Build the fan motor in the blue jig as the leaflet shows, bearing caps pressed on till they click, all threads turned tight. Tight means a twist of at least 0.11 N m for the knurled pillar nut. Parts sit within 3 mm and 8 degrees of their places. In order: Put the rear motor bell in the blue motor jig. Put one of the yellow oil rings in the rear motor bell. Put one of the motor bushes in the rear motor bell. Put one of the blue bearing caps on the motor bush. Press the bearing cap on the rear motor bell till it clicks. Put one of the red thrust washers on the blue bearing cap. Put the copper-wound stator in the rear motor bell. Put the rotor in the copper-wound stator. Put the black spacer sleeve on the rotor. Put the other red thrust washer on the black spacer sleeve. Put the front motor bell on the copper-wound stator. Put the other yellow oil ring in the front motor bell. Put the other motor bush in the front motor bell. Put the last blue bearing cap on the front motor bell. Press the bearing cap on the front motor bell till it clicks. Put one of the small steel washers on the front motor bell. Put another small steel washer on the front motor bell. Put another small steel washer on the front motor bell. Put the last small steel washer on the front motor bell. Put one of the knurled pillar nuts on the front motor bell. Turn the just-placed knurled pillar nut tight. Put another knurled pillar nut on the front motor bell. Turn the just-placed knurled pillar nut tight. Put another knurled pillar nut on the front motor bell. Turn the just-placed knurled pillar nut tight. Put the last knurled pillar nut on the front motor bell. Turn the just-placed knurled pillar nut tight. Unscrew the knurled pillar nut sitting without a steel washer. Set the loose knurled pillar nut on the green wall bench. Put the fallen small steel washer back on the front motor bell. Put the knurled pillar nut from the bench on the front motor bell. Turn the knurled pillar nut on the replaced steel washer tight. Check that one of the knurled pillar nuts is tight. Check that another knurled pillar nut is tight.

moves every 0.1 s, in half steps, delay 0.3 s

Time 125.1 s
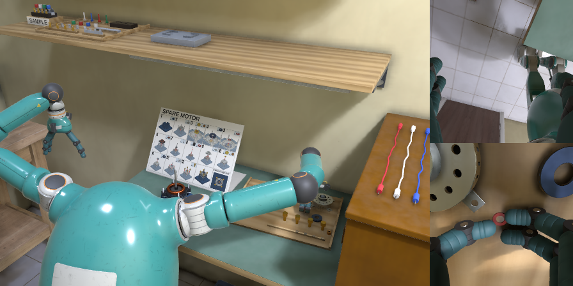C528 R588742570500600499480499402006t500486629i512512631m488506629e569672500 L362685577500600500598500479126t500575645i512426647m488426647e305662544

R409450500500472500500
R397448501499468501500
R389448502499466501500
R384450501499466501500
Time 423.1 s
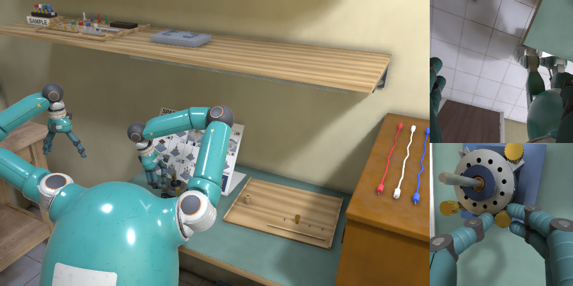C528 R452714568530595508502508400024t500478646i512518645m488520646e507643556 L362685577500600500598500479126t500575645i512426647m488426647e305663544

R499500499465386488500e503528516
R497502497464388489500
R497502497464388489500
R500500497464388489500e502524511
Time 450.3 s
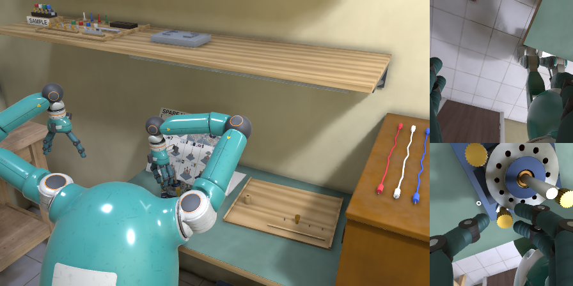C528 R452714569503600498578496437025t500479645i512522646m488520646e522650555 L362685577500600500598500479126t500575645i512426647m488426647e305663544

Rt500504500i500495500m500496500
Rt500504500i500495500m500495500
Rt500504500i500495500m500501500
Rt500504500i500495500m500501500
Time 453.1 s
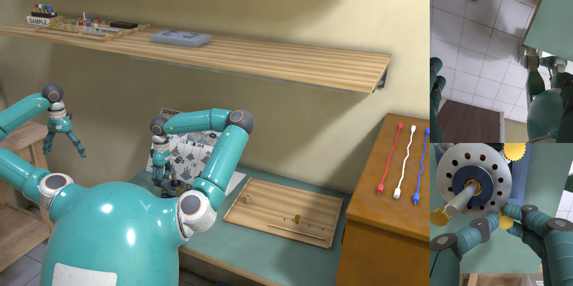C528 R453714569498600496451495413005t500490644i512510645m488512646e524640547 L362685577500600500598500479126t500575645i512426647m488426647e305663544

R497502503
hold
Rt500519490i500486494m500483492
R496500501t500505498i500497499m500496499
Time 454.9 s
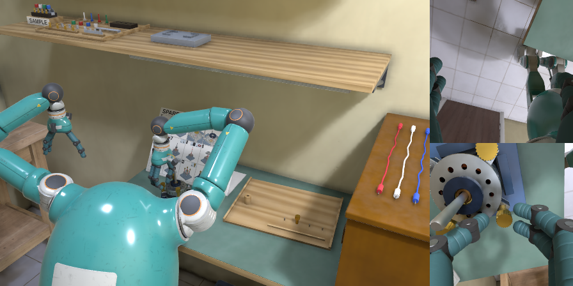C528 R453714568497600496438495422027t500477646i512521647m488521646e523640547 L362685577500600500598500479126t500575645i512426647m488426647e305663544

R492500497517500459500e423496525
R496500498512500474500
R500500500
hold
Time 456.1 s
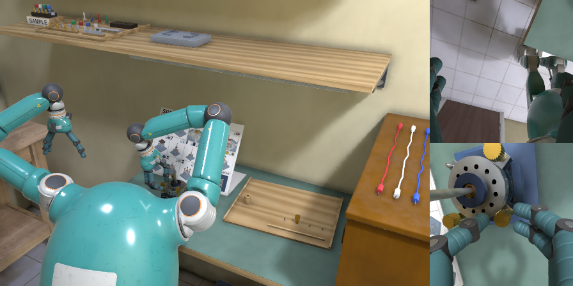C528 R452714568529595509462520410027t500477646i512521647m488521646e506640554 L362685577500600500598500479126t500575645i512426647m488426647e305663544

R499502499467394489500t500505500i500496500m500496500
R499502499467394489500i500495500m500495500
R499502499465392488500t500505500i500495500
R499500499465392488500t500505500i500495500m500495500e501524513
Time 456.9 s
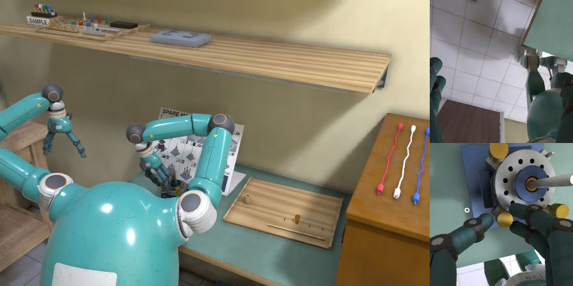C528 R452715568529595509594473479013t500485646i512515647m488515647e508651560 L362685577500600500598500479126t500575645i512426647m488426647e305663544

R501502501496484498500t500506497i500494497m500496498
R501500501511538504500t500510495i500490496m500492497
R500500503525580507500e499478490
R500500503532598509500t500511496m500491497
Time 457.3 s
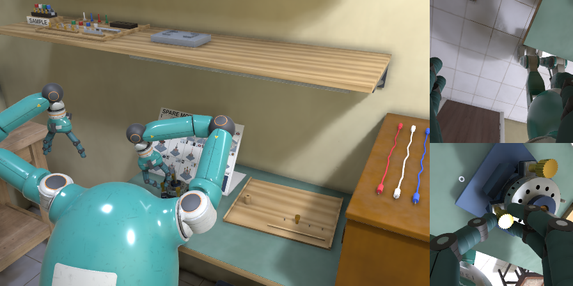C528 R452715568529595509591470528010t500487646i512514647m488514647e509653561 L362685577500600500598500479126t500575645i512426647m488426647e305663544

R501498501533602511500m500492497e497470484
R501498501531600510500
R501498501531600510500
R500498500533602511500
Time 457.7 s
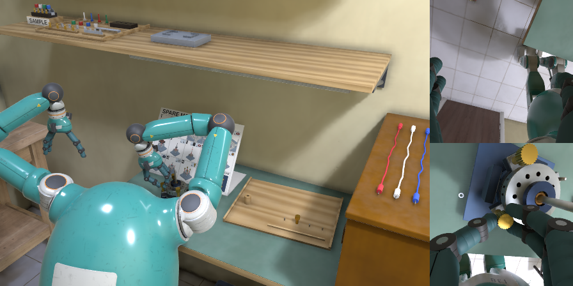C528 R452715568529595509592475468008t500488645i512513647m488512646e508647559 L362685577500600500598500479126t500575645i512426647m488426647e305663544

R500498500533602511500
R500498500532602509500
R500498500532602509500
R500498500532600509500
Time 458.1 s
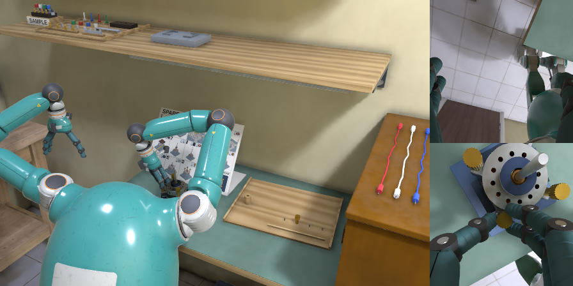C528 R452715568529595509545495411008t500487646i512512647m488512646e507642556 L362685577500600500598500479126t500575645i512426647m488426647e305663544

R500498500532602512500
R499500499533602511500t500511494i500495498e499494496
R499500499531594510500e503504503
R497500500519558507500
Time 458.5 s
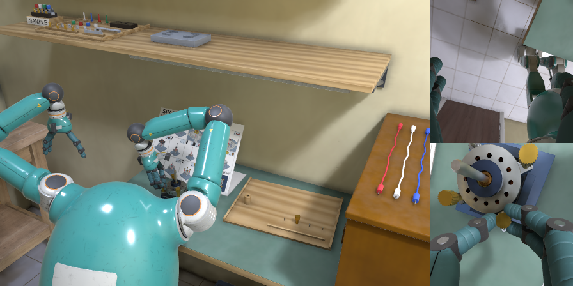C528 R453714568529595509462520410008t500487646i512511646m488513646e506637552 L362685577500600500598500479126t500575645i512426647m488426647e305663544

R496500501507522502500t500512495i500499500m500491497
hold
hold
hold
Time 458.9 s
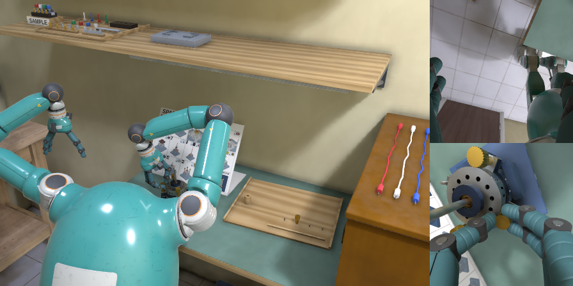C528 R453715568529595509426528439007t500487645i512508645m488514646e506637552 L362685577500600500598500479126t500575645i512426647m488426647e305662544

R499500501500500500500i500501500m500490497
hold
hold
hold
R500500500
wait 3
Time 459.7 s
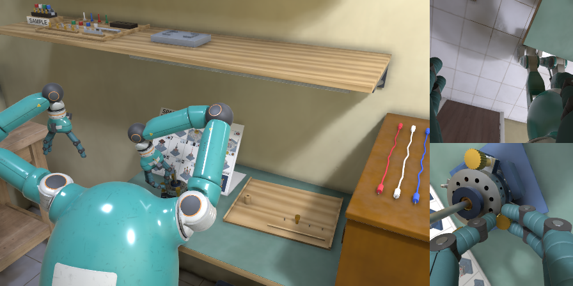C528 R453714568529595508426528439008t500487646i512508645m488514647e506638552 L362685577500600500598500479126t500575645i512426647m488426647e305662544

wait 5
R497500500t500507497m500494498
R494500502499492499500t500501500m500499500
R494500502486452496500t500499500i500502500m500501500
R494500502472410493500t500498500i500503500m500503500
R496500504467392489500t500497499i500504500m500505500
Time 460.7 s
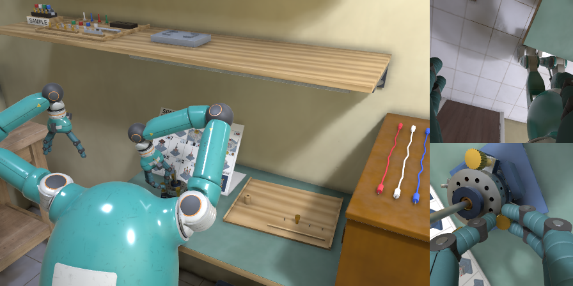C528 R453714568529595508427528437008t500486646i512508645m488514647e506638553 L362685577500600500598500479126t500575645i512426647m488426647e305662544

R494500502465388488500t500494499i500509500m500507500
R496502501465386488500t500493499i500510500m500505500e502528517
R499502499465386488500t500495500i500510500
R499502499464384486500t500498500i500505501
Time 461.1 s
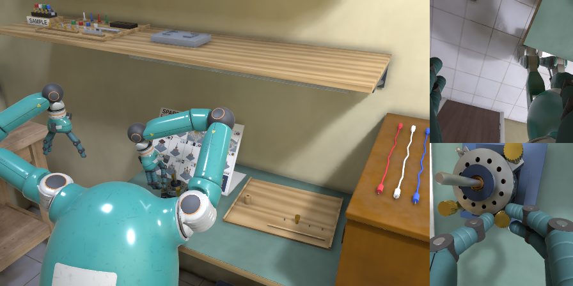C528 R452714568529595509492512401018t500482646i512515646m488519647e508644557 L362685577500600500598500479126t500575645i512426647m488426647e305662544

R499500499462384488500i500501501
R499500499464388489500e503526513
R500500500464388489500t500504500i500496500m500496500
R500500497465386488500t500505500i500495500m500495500e500506503
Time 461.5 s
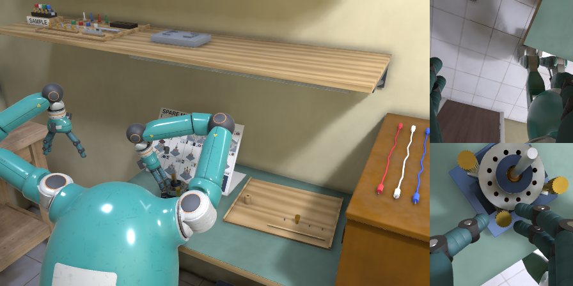C528 R452715568529595508577482438028t500477645i512523647m488522647e508651560 L362685577500600500598500479126t500575645i512426647m488426647e305663544

R500502497464386489500i500495500m500495500e500500500
R500500497464386489500t500505500i500495500m500495500
R501500499464386489500t500505500i500495500m500495500e500502500
R501500499464386489500t500505500i500495500m500495500e501500499
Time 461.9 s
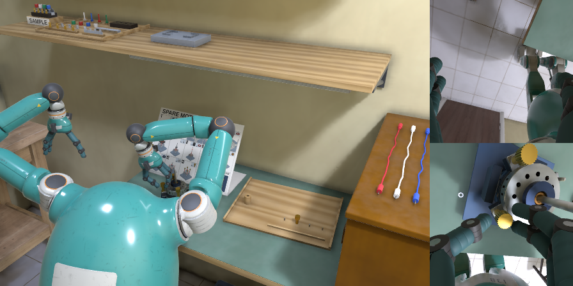C528 R452714568529595509593470522019t500482645i512518647m488517647e509653562 L362685577500600500598500479126t500575645i512426647m488426647e305662544

R501498499467394489500t500505500i500495500m500499500e502492496
R500500500481434493500t500499500i500495500e500486494
R499500501496484498500t500502499i500497499m500497499
R499502501512542505500t500507497i500496498m500492497
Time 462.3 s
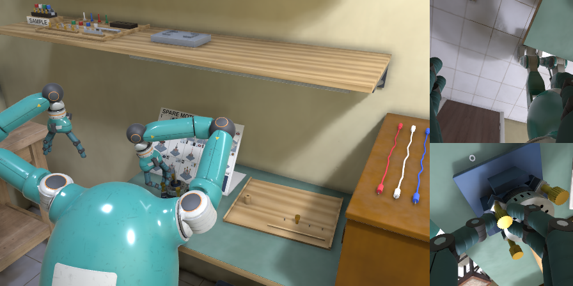C528 R452715567529595508551477583011t500486646i512514647m488514647e509654562 L362685577500600500598500479126t500575645i512426647m488426647e305663544

R499502501526586509500t500509497e498476489
R499500501533608511500t500508497m500491497
R499498501536612511500
R501500501536610511500e495468483
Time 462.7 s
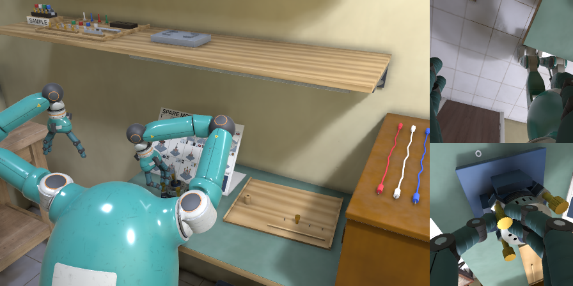C528 R452715568529595508575472559008t500487645i512510646m488514647e508650560 L362685577500600500598500479126t500575645i512426647m488426647e305662544

R501500501536612511500m500489496e497476487
R501498499535614512500t500508497m500488495
R501498499530604513500t500509497i500499500m500487495
R503498500512566519500t500509496m500486494
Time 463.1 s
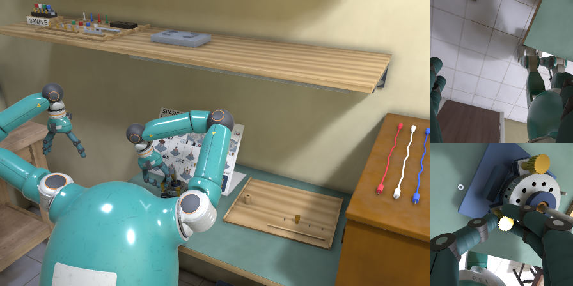C528 R452715568529595509593474476007t500488645i512508645m488515648e507645557 L362685577500600500598500479126t500575645i512426647m488426647e305662544

R503498500494524529500m500485494
R503498500487506533500
R504498502485500532500
R501498501492500521500
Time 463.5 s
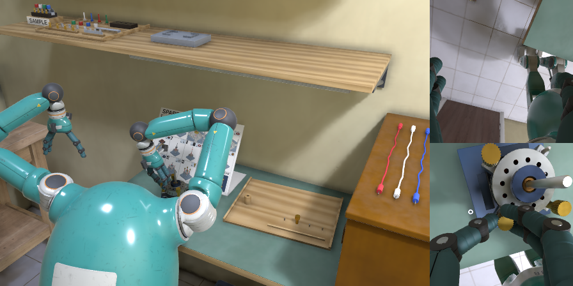C528 R452715568519598504579487440006t500489645i512507645m488515647e513644555 L362685577500600500598500479126t500575645i512426647m488426647e305662544

R500498500497500508500
hold
hold
R497502500500504500500t500512494i500498499m500482492
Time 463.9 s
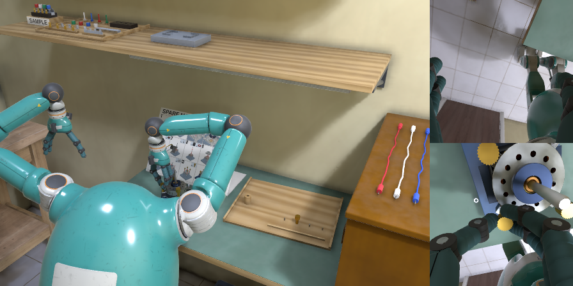C528 R452714568504600497580495440006t500489645i512507645m488515647e522649554 L362685577500600500598500479126t500575645i512426647m488426647e305662544

R497504500500514500500t500521489i500491496m500474488
R499504501500540500500t500528482i500485492m500468483
R500502503501568501500e501482489
R501502501501582501500t500527483i500487494m500467482
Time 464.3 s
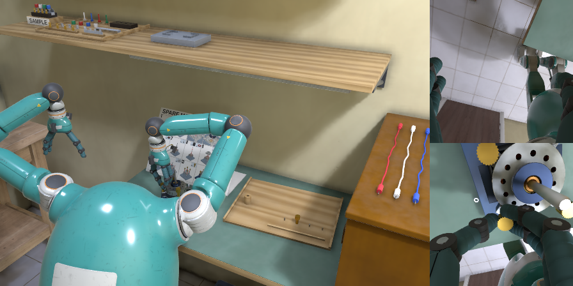C528 R452715569504600497575495434003t500490644i512506644m488515647e522649554 L362685577500600500598500479126t500575645i512426647m488426647e305662544

R501500501501584501500i500491496m500466481
R500500500500584500500
R501500499500586500500e498476483
R501500499501586501500i500494497m500466481
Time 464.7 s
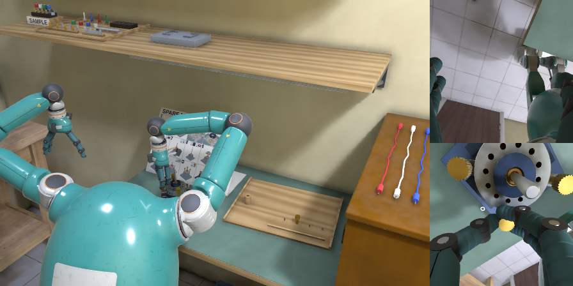C528 R453715569501600496533496406000t500491643i512502643m488515647e523645552 L362685577500600500598500479126t500575645i512426647m488426647e305662544

R500500500501582501500
R497500500501562499500i500497499m500464480
R497500500501542499500
R497500500500532500500
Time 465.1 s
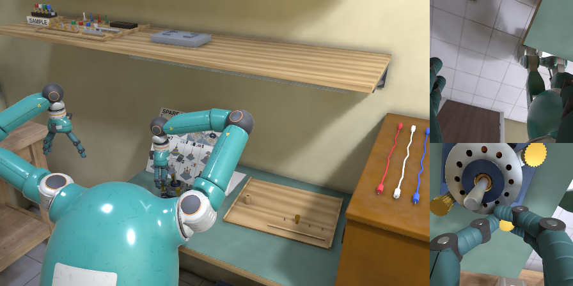C528 R453715569498600495467495406000t500492643i512499642m488515647e523641548 L362685577500600500598500479126t500575645i512426647m488426647e305663544

R497498500500530500500i500500501m500463479
R496500501501530499500
R496500501501528499500i500503501m500463478e493484493
R496500501500518500500
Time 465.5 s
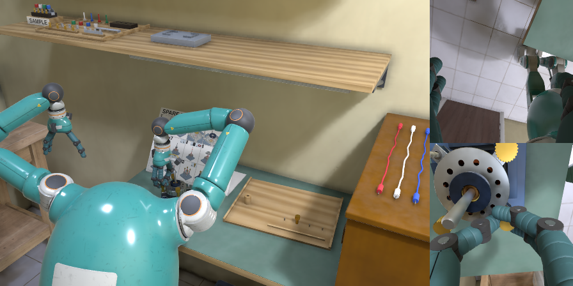C528 R454715568497600496447495416000t500492643i512497642m488516648e523640547 L362685577500600500598500479126t500575645i512426647m488426647e305663544

R496500501500508500500
Ri500505502m500462477
hold
Rt500520489i500504502m500470484
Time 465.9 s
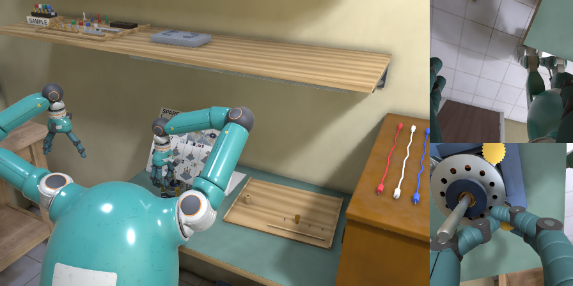C528 R454715569496600496438495421000t500492643i512497641m488516647e523638546 L362685578500600500598500479126t500575645i512426647m488426647e305662544

R497494497500502497500t500507497i500501501m500489496
R496490496t500499500i500501500m500501500
R495490494t500498500i500503500m500502500
R495494497499496499500t500498499i500505500m500503499
R496498498499470499500t500498499i500506501m500504500
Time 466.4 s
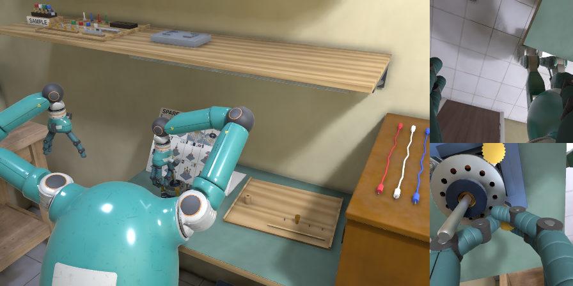C528 R454715569497600496438495422000t500491644i512497641m488517648e523637545 L362685578500600500598500479126t500575645i512426647m488426647e305662544

R496500501499442499500t500491500i500521504m500506499
R496500501499428499500t500489501i500528506m500503499
R494500500500426500500i500531507
R494502500499426499500t500497501i500526505e496516514
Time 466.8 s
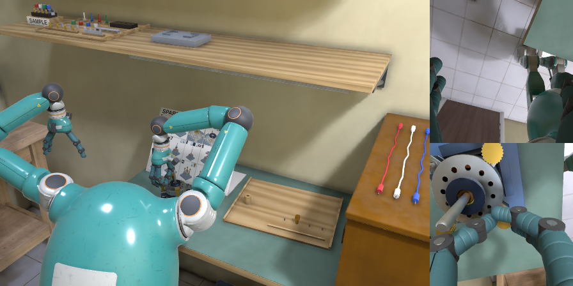C528 R453714568498600496450495414007t500486644i512498640m488520648e522639547 L362685577500600500598500479126t500575645i512426647m488426647e305662544

R497502500499426499500i500504502m500499500
R497500500499426499500i500494500
R500500500499432499500t500503500i500496499m500496500
R500500500500458500500t500504500i500494499m500495500
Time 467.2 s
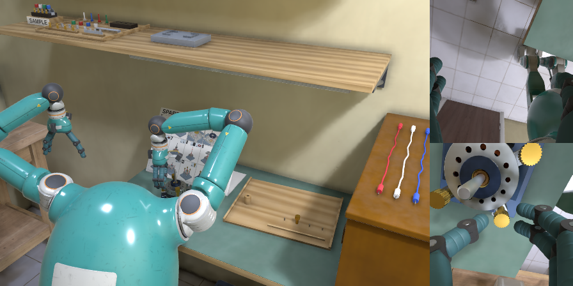C528 R452714568501600495509495401033t500477645i512530647m488522647e522643550 L362685577500600500598500479126t500575645i512426647m488426647e305663544

R500500500500486500500t500504500i500495500m500495500
Rt500504500m500495500
R500500500500500500500t500504500i500496500m500495500
Rt500504500i500495500m500495500
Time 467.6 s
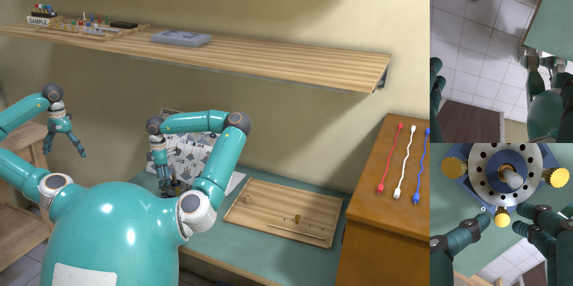C528 R452714568503600496540495409024t500480645i512523646m488518647e522645552 L362685577500600500598500479126t500575645i512426647m488426647e305663544

Rt500504500i500495500m500495500
Rt500504500i500495500m500495500
Rt500499500i500495500m500495500
Ri500495500m500500499
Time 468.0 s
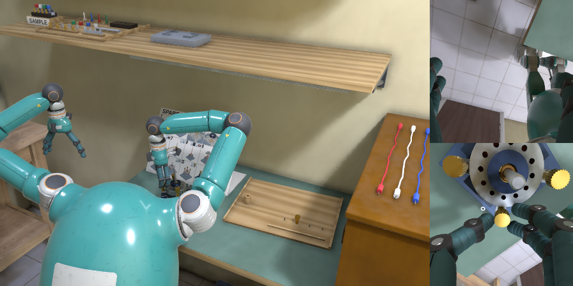C528 R452714568503600496541495409014t500484645i512518647m488513647e522645552 L362685577500600500598500479126t500575645i512426647m488426647e305663544

Ri500495500m500500499
Ri500495500
Rt500506498i500496498m500495498
Rt500518492i500487494m500486494
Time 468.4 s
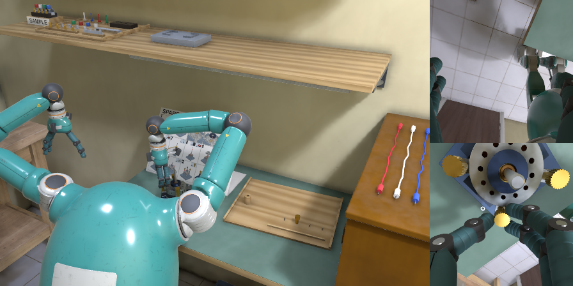C528 R452714568503600496541495409010t500484645i512511647m488511646e522645552 L362685577500600500598500479126t500575645i512426647m488426647e305663544

Rt500526486i500480489m500479490
Rt500521489i500483492m500483492
Ri500483492
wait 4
R499498499
hold
hold
R500500500500504500500
R500502500500512500500
R500502500500536500500e499488493
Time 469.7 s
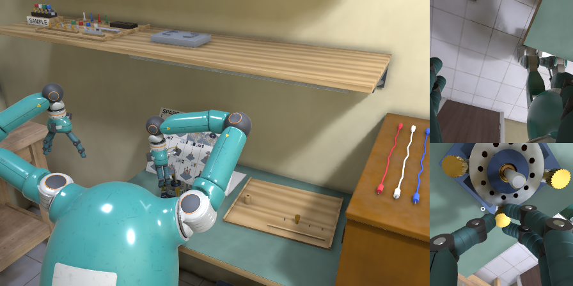C528 R452714568503600496541495409006t500487644i512510646m488508645e522645552 L362685578500600500598500479126t500575645i512426647m488426647e305663544

R501502501501558501500
R503502500501568501500t500523488i500481491m500482492
R503502500501568501500t500526486i500480490m500479490
R503502500500552500500t500529483i500479489m500475487
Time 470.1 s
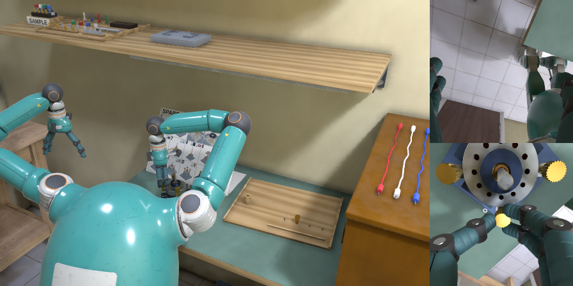C528 R452714568501600495511495401005t500487644i512509646m488509646e522643551 L362685577500600500598500479126t500575645i512426647m488426647e305662544

R500502500500534500500i500481489m500474486e498486491
R500502500501526499500i500482490
R500500500501524499500
R500500500500524500500
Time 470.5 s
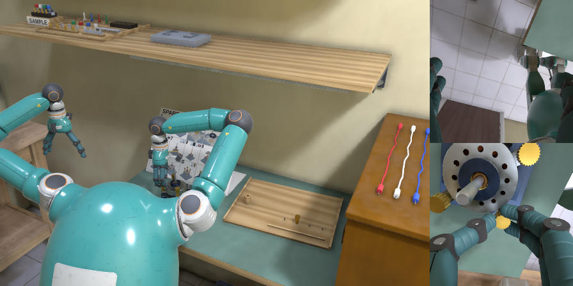C528 R453714568499600495476495403004t500487644i512506645m488510646e522641549 L362685577500600500598500479126t500575645i512426647m488426647e305662544

R500500500501526501500
R500500500503526500500i500484491m500472485
R500500500501524499500
R500500500500524500500i500487493m500471484
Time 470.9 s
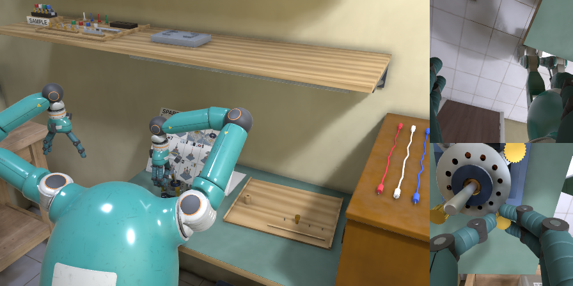C528 R453714568498600495461495408004t500487644i512505645m488511646e522639547 L362685577500600500598500479126t500575645i512426647m488426647e305662544

R499500501500524500500
R499500501500524500500
R500500500501522499500t500527484i500489494m500469483
R500500500501514499500
